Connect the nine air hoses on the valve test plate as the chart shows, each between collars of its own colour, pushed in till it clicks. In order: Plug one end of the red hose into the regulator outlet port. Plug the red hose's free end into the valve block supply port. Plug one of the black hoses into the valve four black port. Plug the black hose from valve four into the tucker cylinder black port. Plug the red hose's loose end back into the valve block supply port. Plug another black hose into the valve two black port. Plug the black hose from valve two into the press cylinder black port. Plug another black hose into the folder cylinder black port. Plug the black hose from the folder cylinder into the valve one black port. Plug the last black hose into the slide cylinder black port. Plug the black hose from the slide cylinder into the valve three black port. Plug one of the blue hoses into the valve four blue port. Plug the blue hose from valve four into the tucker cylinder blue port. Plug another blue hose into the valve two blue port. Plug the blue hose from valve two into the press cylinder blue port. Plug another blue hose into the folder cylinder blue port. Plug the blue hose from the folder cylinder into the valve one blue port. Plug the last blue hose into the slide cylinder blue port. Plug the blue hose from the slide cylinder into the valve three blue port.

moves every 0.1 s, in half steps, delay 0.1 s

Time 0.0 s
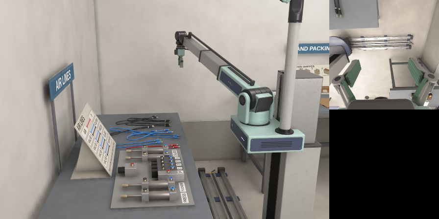C517 R533605889500600500495500600096e542555867

hold
R500494500
R500482500e500482500
R500462500e500462500
R500446500e500446500
R500436500e500436500
R500434500e500434500
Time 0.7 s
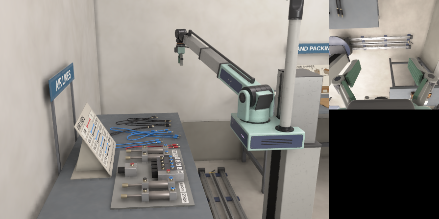C517 R533598889500600500495500600096e542547867

R500438500e500438500
R500448500e499446499
R500464500e500462500
hold
hold
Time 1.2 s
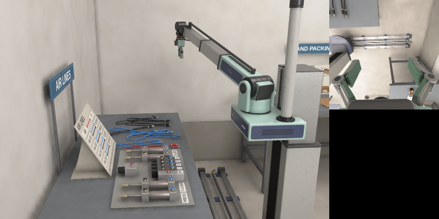C517 R533587889500600500495500600096e542537867

hold
R500498500
hold
hold
R488512481
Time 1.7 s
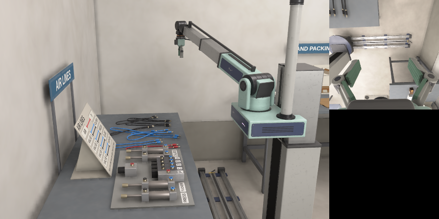C517 R533586889500600500495500600096e542537867

R476528458500500497500
R460548432500500494500
R451558415501500493500
R446566408501500490500
R443566403500500489500
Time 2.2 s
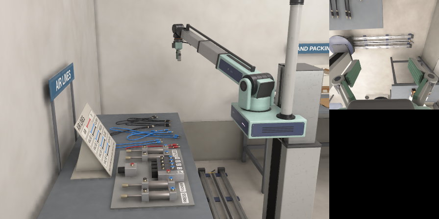C517 R525596876504600501495500600096e534545854

R443568403500500489500
R445568401501500487500
R445568401501500487500
R445566401501500487500
R443568403500500489500
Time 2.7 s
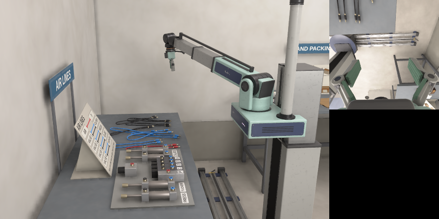C517 R513610854513599501495500600096e519559833

R445568404500500489500
R443568403500500489500
R445566404500500489500
R446562408500500489500
R452556417500500492500
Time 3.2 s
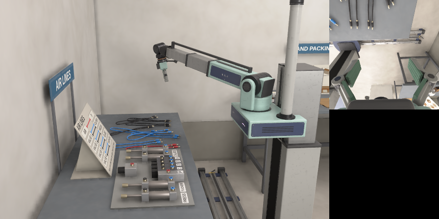C517 R502623836521598501495500600096e506573814

R461546433500500494500
R470536450
R484520471
R493508487
R498502496
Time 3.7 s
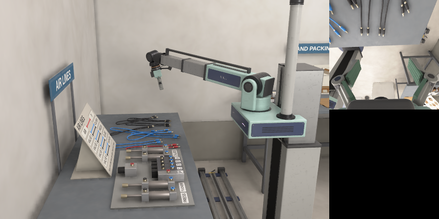C517 R495632824524597502495500600096e500579805

hold
hold
R501500473
R503500445
R506500406
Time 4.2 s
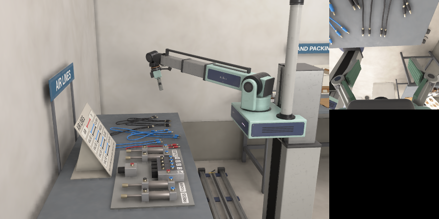C517 R495632820524597501495500600096e500579802

R508500384
R509500371
R509500365
R507500364
R507500364
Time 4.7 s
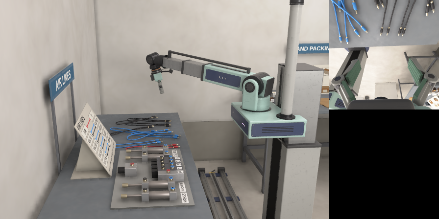C517 R497632790524597502495499600096e503580777

R507500364
R509500365499500501500
R509500365
R509500365
R509500365
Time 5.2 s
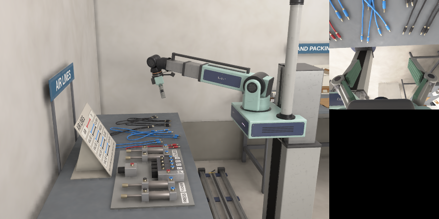C517 R499632764523597502494499600096e507580751

R509502365
R509502365
R507502364499500501500
R507500364
R509500365
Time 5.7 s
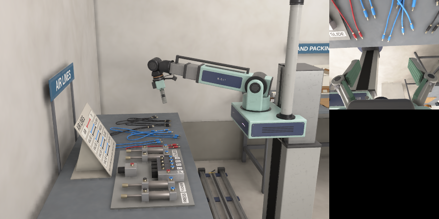C517 R501632735523597502494499600096e511580726

R509500365
R509500365
R509500365499502501500
R509500365
R509502365
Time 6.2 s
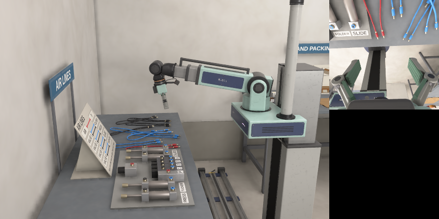C517 R503632706522597502495499600096e515580701

R506502365499500501500
R506502365
R506500365
R507500364
R509500365497500503500
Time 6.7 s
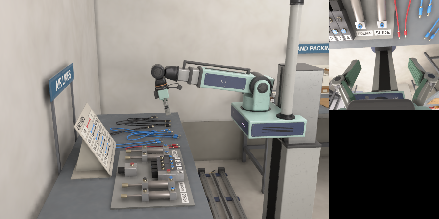C517 R505632677522598502495499600096e517581678

R509500365
R509500365497500500500
R507498364
R506496365498500496500
R506494374498500496500
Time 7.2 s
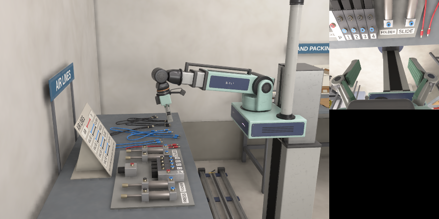C517 R507632646522598502495499600096e519580654

R507494385498500496500
R504494408498500496500
R504496429
R500498459
hold
